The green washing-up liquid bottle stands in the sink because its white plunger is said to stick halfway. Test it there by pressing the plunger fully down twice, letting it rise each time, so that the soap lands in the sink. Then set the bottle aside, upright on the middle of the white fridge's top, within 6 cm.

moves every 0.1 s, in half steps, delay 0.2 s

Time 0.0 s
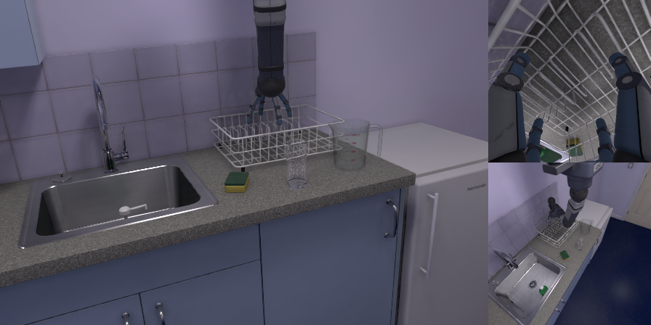C521 R521606644500600500537500407150t500414647i586500647m500586647r414500647e520563580

hold
R500498500502498499500t500504500i496500500m500496500r504500500
R500494497504494499500t500507500i493500500m500493500r507500500
R499486496508488501500t500510500i491500500m500491500r509500500
R495478494513482500500t500510500i490500500m500490500r510500500
R487474492516474498500t500508500i490500500m500490500r510500500
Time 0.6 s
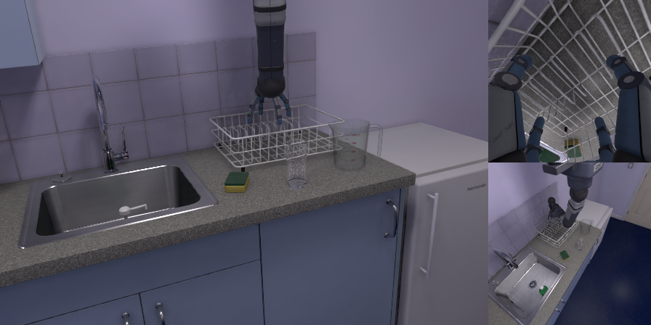C521 R521606644500600502539501408147t500418647i581500647m500581647r419500647e520563579

R478470491518470497500t500506500i489500500m500489500r511500500
R471470492518468497500t500505500i489500500m500489500r511500500
R463472490518468497500t500506500i489500500m500489500r511500500
R454474489518468497500t500507500i489500500m500489500r511500500
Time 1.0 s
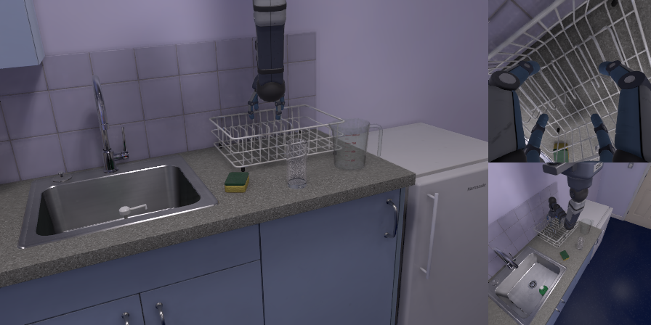C521 R517599643500599515557512419121t500430647i567500647m500567647r433500647e519565574

R448474487516466498500t500507500i489500500m500489500r511500500
R441476484514466499500t500508500i489500500m500489500r511500500
R434478482514466499500t500508500i496500500m500496500r504500500
R427478480513466500500t500509500i496500500m500496500r504500500
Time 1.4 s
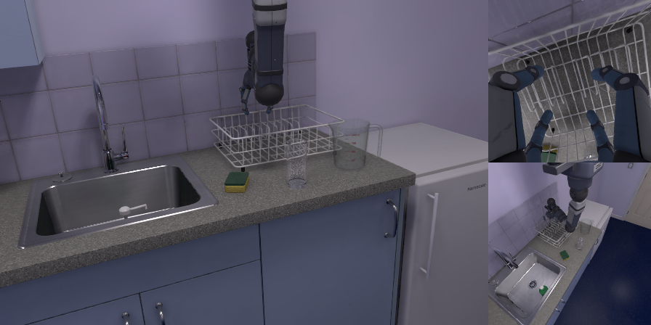C521 R509594641498597525573519435102t500438647i555500647m500555647r445500647e517567567

R424480475513464500500t500508500
R420482470511464502500t500501500i493500499m500493499r507500499
R416484465508464501500t500509498i482500496m500482496r518500496
R413484460507464502500t500503500i501500500m500501500r499500500
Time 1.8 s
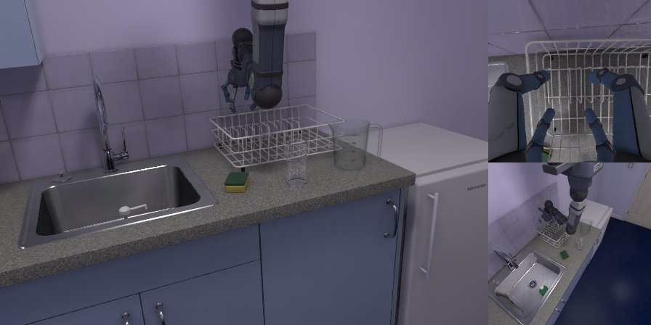C521 R493589637491594534587524458085t500448647i549500647m500549647r451500647e515568562

R411486454507462502500t500502500i506500501m500506501r494500501
R410488447505464504500
R411488442502464503500
R414492435502464503500i501500500m500501500r499500500
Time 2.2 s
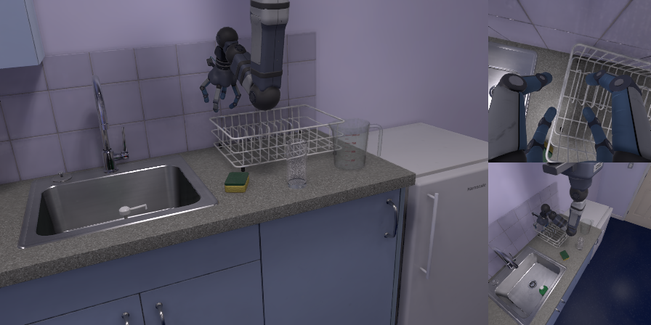C521 R472585627479591536596526488078t500453647i546500647m500546647r454500647e514568559

R415494434502466503500
R420496427500466503500
R424496425497466502500
R427498420496468501500
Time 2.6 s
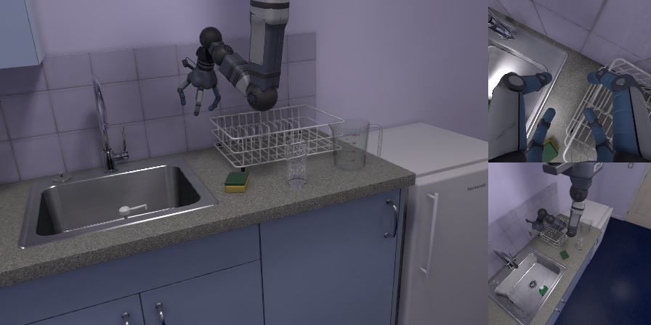C521 R453583613470590531595528513080t500452647i548500647m500548647r452500647e512568557

R430500417497468500500
R435502414496468498500
R438504411495470496500
R442504409495470496500
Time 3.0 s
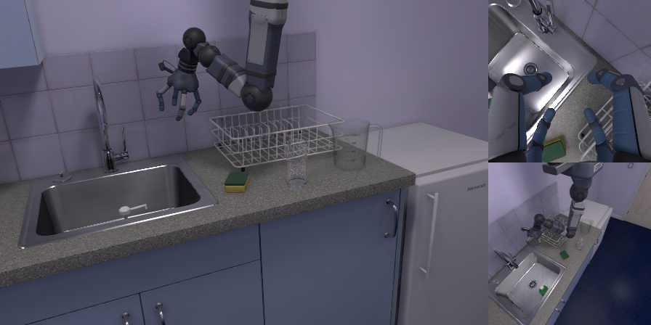C521 R438583595464591522589527536080t500452647i548500647m500548647r452500647e508568556

R446506408494470495500
R449508406494472492500
R452510403496472491500
R456514401494472489500
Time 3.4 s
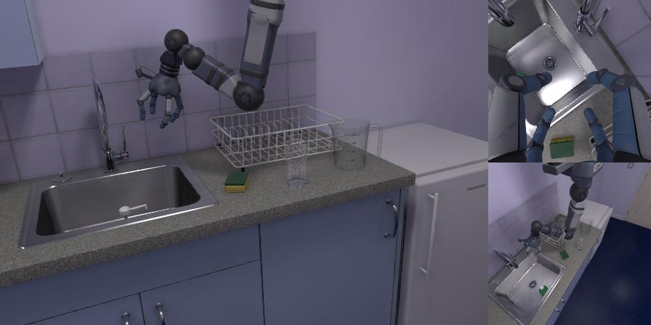C521 R426584575464593511581525554080t500452647i548500647m500548647r452500647e502567555

R457516402496472488500
R457518402496472485500
R457522402497474482500
R452526406500476480500
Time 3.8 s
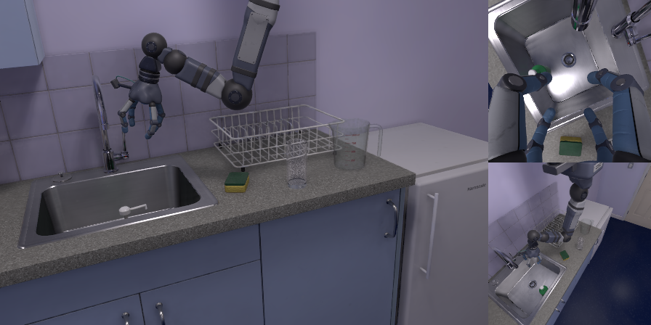C521 R417587554470595502570520569080t500452647i548500647m500548647r452500647e493564551

R448532411500476477500
R444534425501478474500
R442536443502482473500
R449530466503488480500
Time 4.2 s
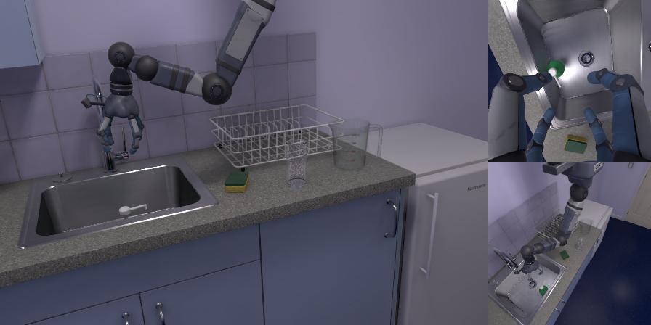C521 R407594534487599499558509581080t500452647i548500647m500548647r452500647e479558544

R465522484502494486500
R482512496501498492500
hold
hold
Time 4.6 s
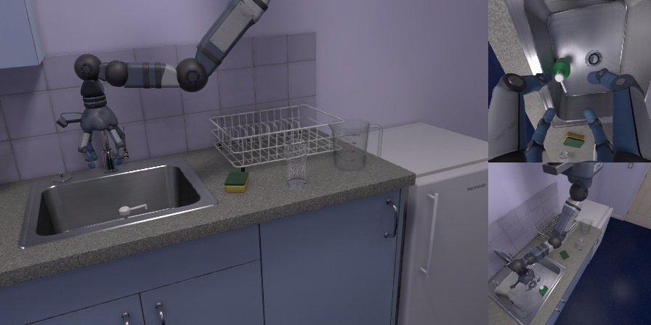C521 R398600527501600500553499585080t500452647i548500647m500548647r452500647e463547539

hold
hold
R500502500
R500510500e500510500
R500524500e500524500
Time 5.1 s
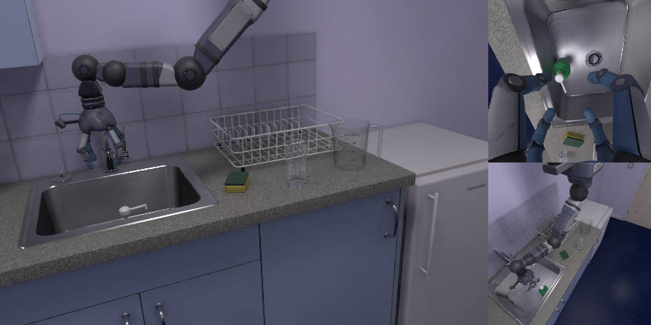C521 R397600527501600500553499585080t500452647i548500647m500548647r452500647e462546539

R500538500e500538500
R500548500e503544500
R500554500e503546500
R500550500e503544500
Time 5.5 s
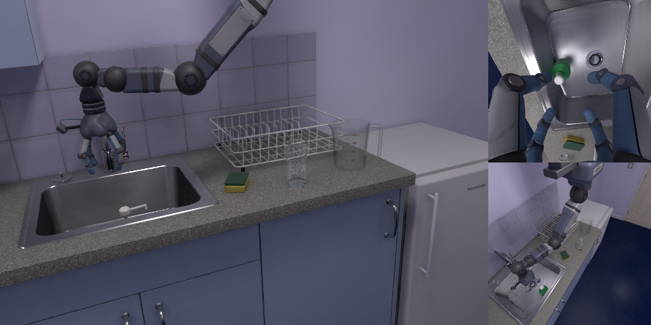C521 R397603527501600500553499585080t500452647i548500647m500548647r452500647e462550539

R500542500e500544500
R500540500e500544500
R500542500e500544500
R500544500e500544500
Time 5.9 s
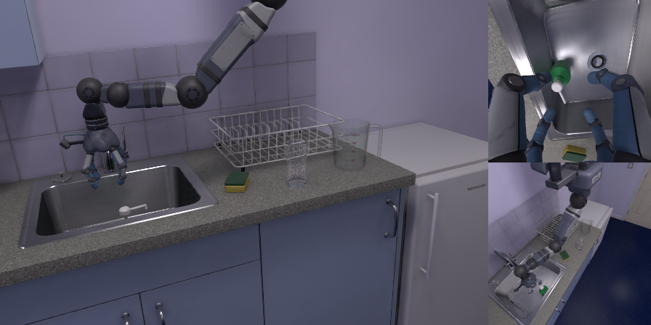C521 R397615527501600500553499585080t500452647i548500647m500548647r452500647e462560539

R500542500e500544500
R500536500e500542500
R500522500e500534500
hold
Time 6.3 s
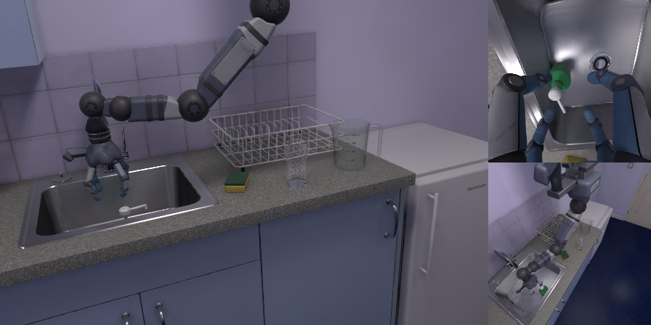C521 R398624527501600500553499585080t500452647i548500647m500548647r452500647e462569539

hold
hold
hold
hold
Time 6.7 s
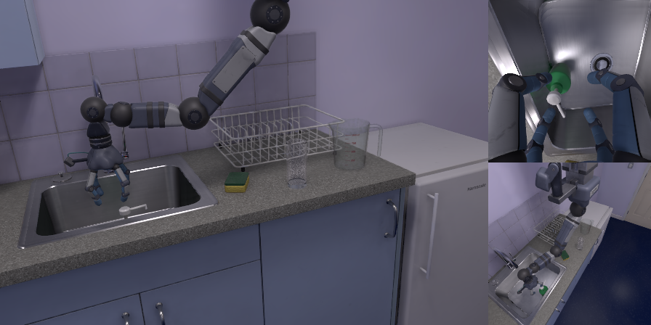C521 R398627527501600500553499585080t500452647i548500647m500548647r452500647e462574539

R499504498500496497500
R496508498499492496500
R495518496501492494500
R498530497501494494500
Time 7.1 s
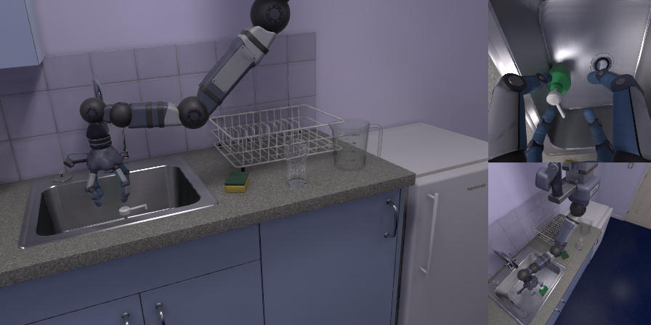C521 R398628527502600501552499586080t500452647i548500647m500548647r452500647e462573539

R498530497499496496500
R500528500
R503526500
R503528500
